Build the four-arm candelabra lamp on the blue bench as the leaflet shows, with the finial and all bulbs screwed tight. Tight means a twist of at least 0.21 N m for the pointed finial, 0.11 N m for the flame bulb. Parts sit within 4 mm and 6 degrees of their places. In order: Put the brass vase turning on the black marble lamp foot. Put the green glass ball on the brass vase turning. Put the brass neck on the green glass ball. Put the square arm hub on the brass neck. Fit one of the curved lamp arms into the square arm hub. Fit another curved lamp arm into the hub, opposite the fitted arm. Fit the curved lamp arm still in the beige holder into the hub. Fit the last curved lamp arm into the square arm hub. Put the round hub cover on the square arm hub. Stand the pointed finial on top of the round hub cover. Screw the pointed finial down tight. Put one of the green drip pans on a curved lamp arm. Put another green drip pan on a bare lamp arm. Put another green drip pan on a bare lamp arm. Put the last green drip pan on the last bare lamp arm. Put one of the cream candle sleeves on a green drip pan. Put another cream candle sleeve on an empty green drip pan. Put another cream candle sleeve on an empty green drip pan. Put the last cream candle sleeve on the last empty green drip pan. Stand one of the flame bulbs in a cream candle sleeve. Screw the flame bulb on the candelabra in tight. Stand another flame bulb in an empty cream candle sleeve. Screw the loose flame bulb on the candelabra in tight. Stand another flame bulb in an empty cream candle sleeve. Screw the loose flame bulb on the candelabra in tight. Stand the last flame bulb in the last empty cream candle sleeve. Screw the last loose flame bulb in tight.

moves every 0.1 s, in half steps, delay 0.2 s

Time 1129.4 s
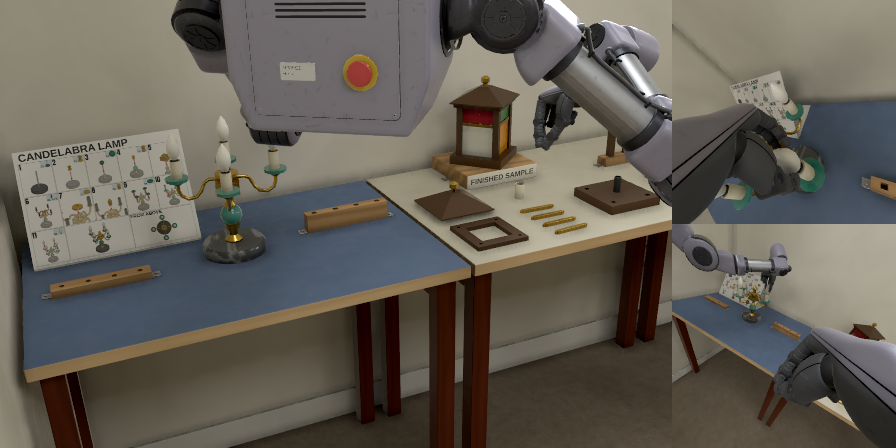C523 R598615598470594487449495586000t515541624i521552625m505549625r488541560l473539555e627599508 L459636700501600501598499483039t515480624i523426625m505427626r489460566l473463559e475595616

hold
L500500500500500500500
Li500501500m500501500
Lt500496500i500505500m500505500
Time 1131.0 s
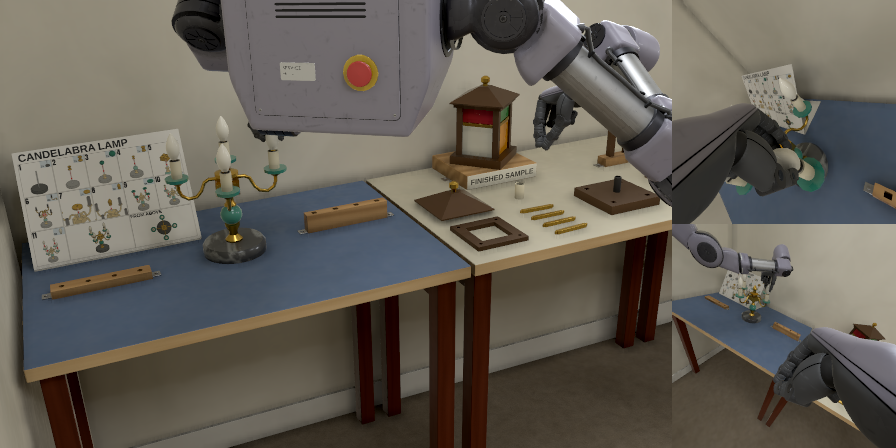C523 R598615598469594487449495586000t515541624i521552625m505549625r488541560l473539555e627599508 L459636700500600500592500460025t515474624i522435625m505434625r489460561l473462556e471604608

L500502498502608500500i499510497r500499497l500499498
L500502498502606500500l500499498
L500502498500606498500
L500500498500608498500r500499499l500499498
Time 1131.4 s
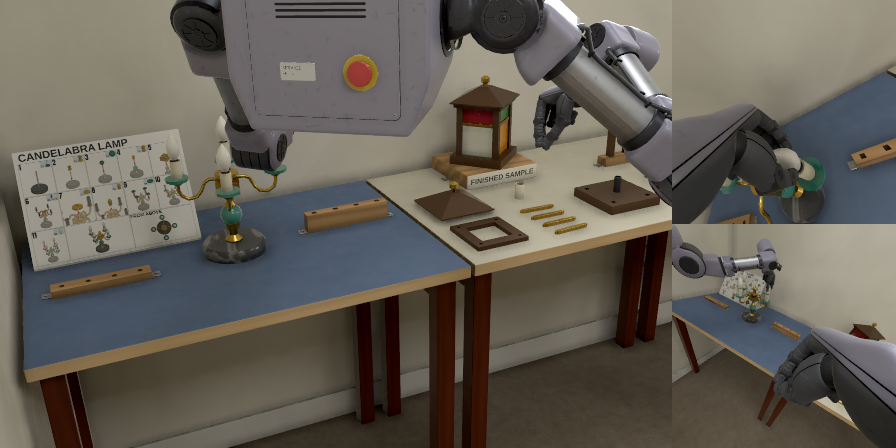C523 R598615599469594487449495586000t515541624i521552625m505549625r488541560l473539555e627599508 L459636699500600500538500408025t515474624i522435625m505434625r488459558l473462553e458613599

L500500498500610498500
L500502498500610498500
L500502498498606498500r500499499l500499500
L500500498498586498500
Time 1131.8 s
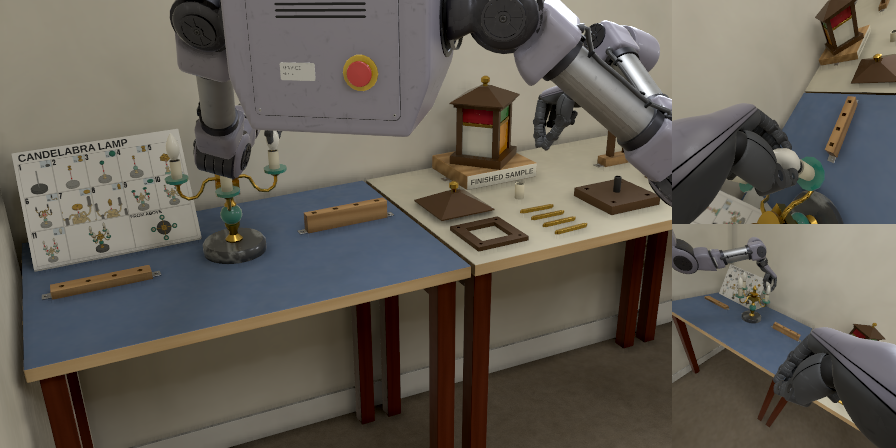C523 R598615599469594488449495586000t515541624i521552625m505549625r488541560l473539555e627599508 L460636699499600500462500407025t515474624i522435625m505434625r488458557l472461551e441610601

L500500498500554496500
L500500498500526498500t498479494
hold
hold
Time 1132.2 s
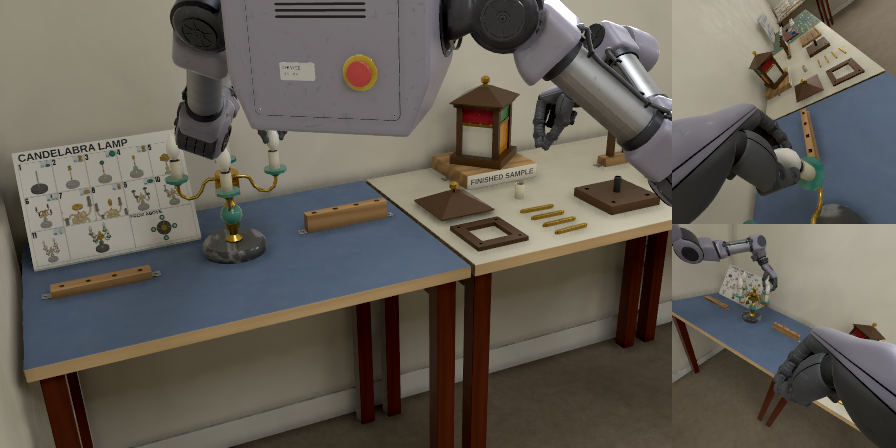C523 R598615599469594487449495586000t515541624i521552625m505549625r488541560l473539555e627599508 L459636699500600501421500439024t518474624i522434625m505435625r488457556l472460551e437603607

Lt496479494
hold
L500500500500516498500
L500500500500538500500
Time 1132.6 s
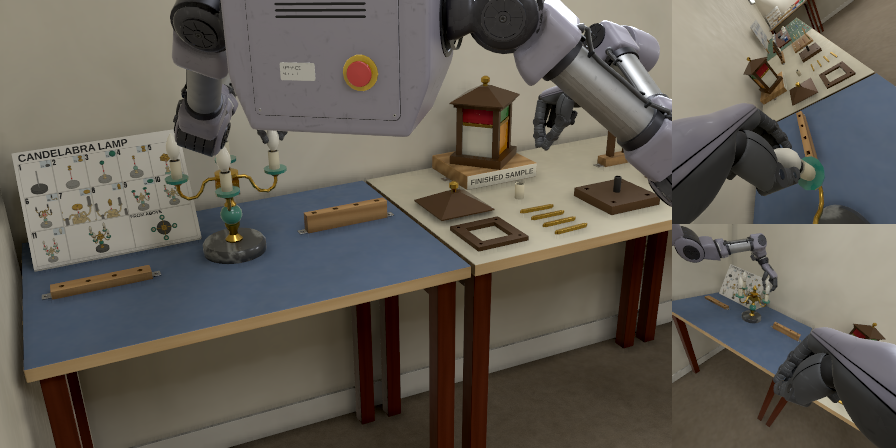C523 R598615598469594487449495586000t515541624i521552625m505549625r488541560l473539555e627599508 L459636699500600500420500440024t517474624i522434625m505435625r488457556l472460551e437603607

L500500500500538500500
Lt494480494m500509497
hold
hold
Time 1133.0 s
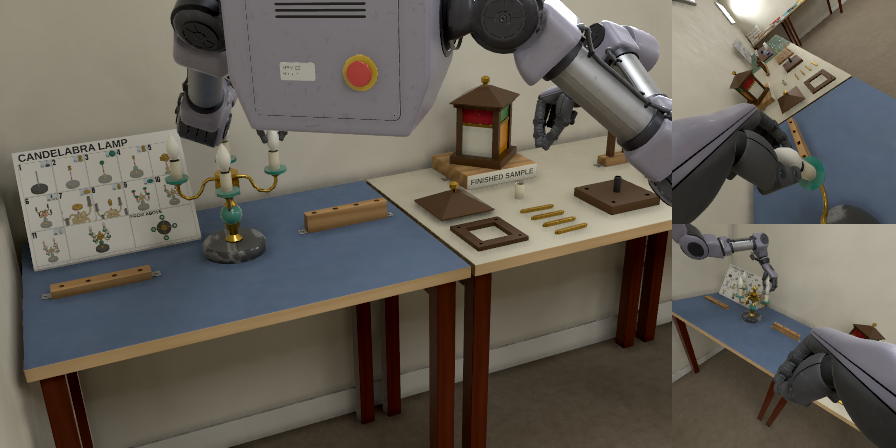C523 R598615599469594487449495586000t515541624i521552625m505549625r488541560l473539555e627599508 L459636699500600500410500457024t519474624i522434625m505436625r488457556l472460551e437599611

L500500500500524500500t492480493m500508497
L500500500500544500500
L500500500500536500500t491480493
L502500498
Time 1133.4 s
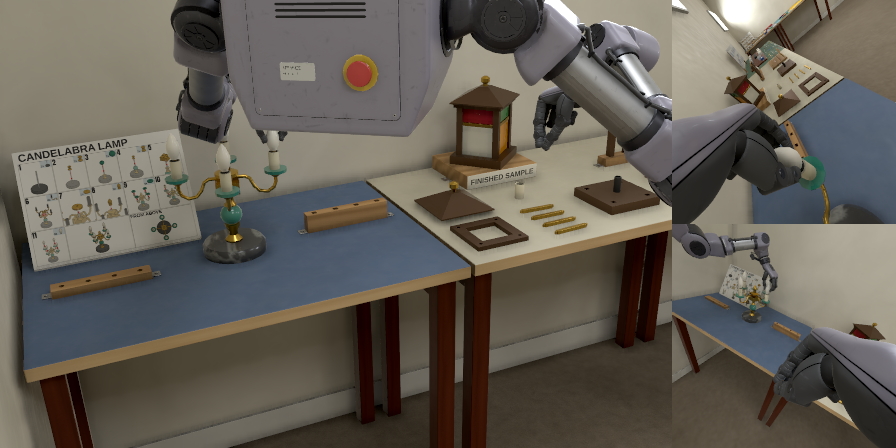C523 R598615599469594488449495586000t515541624i521552625m505549625r488541560l473539555e627599508 L459636699500600500404500473024t514473624i522433625m505437625r488457556l472460551e439596615

Lt500482495i499513497m500506498
hold
Lt504483495
Lt502490498i500508498m500503499
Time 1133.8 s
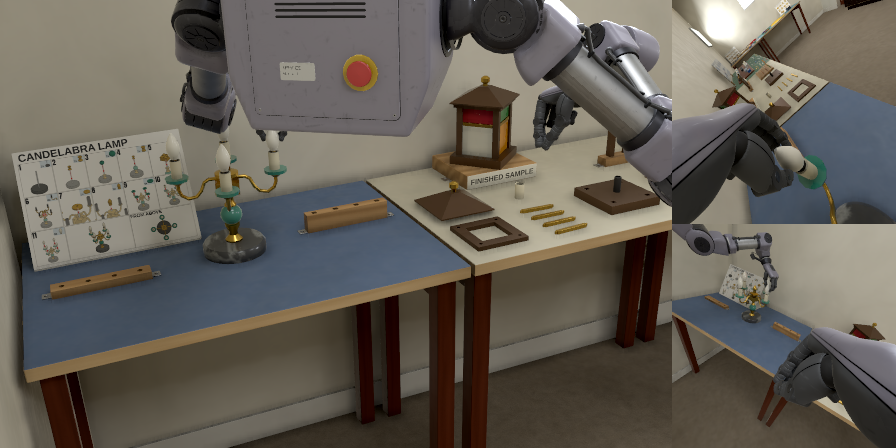C523 R598615599469594487449495586000t515541624i521552625m505549625r488541560l473539555e627599508 L459636699500600500403500476021t509472623i522433626m505438625r488457556l472460551e439595616

Lt500498500i500501500m500500499
Lt499500500i500499500m500499500
Lt500500499i500499500m500499500
Lt500500499i500499499m500499500
Lt500501500i500499500m500498500
Lt500504500i500496500m500495500
Lt503508501i501494500m500489500r500501504l500501503
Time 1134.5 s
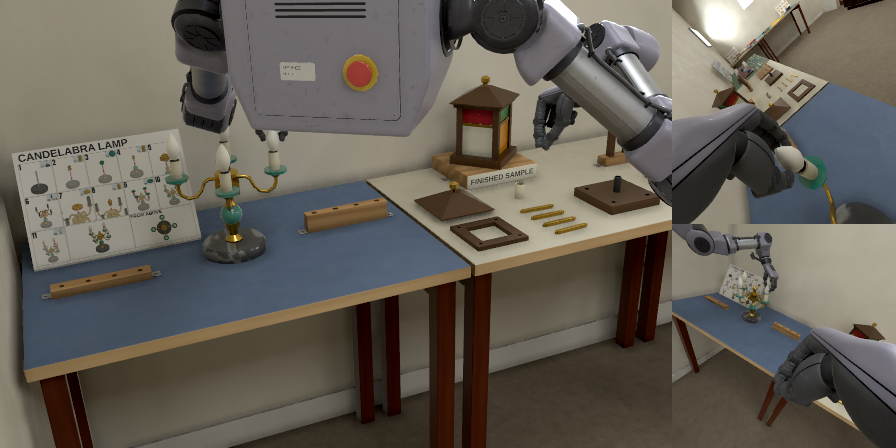C523 R598615599469594487449495586000t515541624i521552625m505549625r488541560l473539555e627599508 L459636698500600500403500476026t509474623i522431625m505436625r488457556l472460551e439595616

Lt504506501i500496500m500491500r500501505l500501504
Lt504503501r500501505l500501504
Lt503500500r500501506l500501504
Lr500501505l500501504
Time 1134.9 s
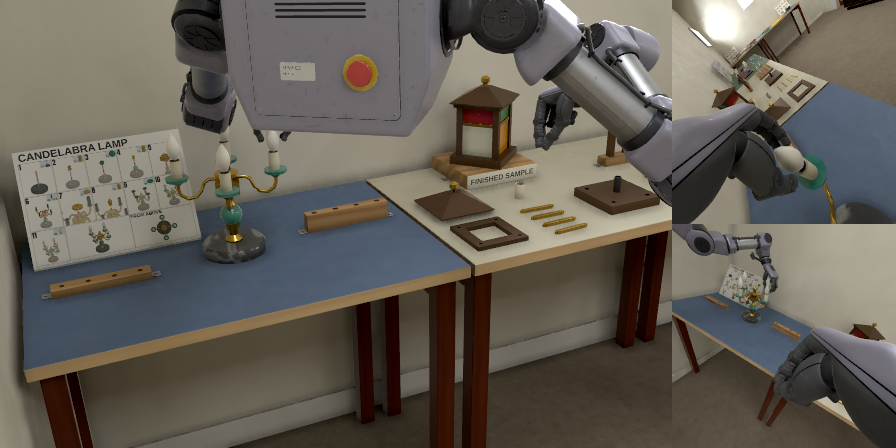C523 R598615598469594487449495586000t515541624i521552625m505549625r488541560l473539555e627599508 L459636698500600500403500476040t513481624i523426626m505426625r488459560l473461555e439595616

Lr500501504
Ll500501502
hold
hold
L502460496498500498500t501503501i500497500m500497501
